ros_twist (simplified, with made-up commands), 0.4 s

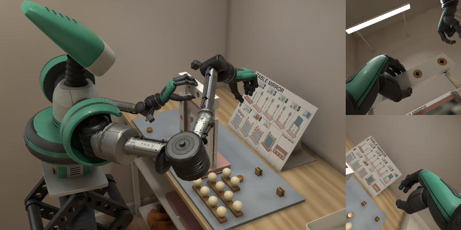R 557 -177 417, 34 -1 -94, 89 34 31, 25, tips 15 27 125, 24 67 126, 6 67 125, -10 40 66, -21 39 59. L 502 93 332, 93 -36 -8, -6 7 -100, 39, tips 16 -19 124, 20 -73 125, 4 -73 125, -12 -72 121, -28 -70 109. Base. Camera -148 -1183 1026, 35 80 -49, 91 -41 -2

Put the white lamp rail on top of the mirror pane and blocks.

right_twist: {linear: {x: 0.000, y: 0.000, z: 0.000}, angular: {x: 0.00, y: 0.00, z: 0.00}}
right_gripper: {position: 0.024}
right_thumb: {thumb_x: 0.000, thumb_y: 0.000, thumb_z: 0.000}
right_index: {index_x: 0.000, index_y: 0.000, index_z: 0.000}
right_middle: {middle_x: 0.000, middle_y: 0.000, middle_z: 0.000}
right_ring: {ring_x: 0.000, ring_y: 0.000, ring_z: 0.000}
right_little: {little_x: 0.000, little_y: 0.000, little_z: 0.000}
left_twist: {linear: {x: -0.001, y: 0.000, z: -0.024}, angular: {x: 0.00, y: 0.00, z: 0.00}}
left_gripper: {position: 0.024}
left_thumb: {thumb_x: 0.000, thumb_y: 0.000, thumb_z: 0.000}
left_index: {index_x: 0.000, index_y: 0.000, index_z: 0.000}
left_middle: {middle_x: 0.000, middle_y: 0.000, middle_z: 0.000}
left_ring: {ring_x: 0.000, ring_y: 0.000, ring_z: 0.000}
left_little: {little_x: 0.000, little_y: 0.000, little_z: 0.000}
cmd_vel: {linear: {x: 0.000, y: 0.000}, angular: {z: 0.000}}
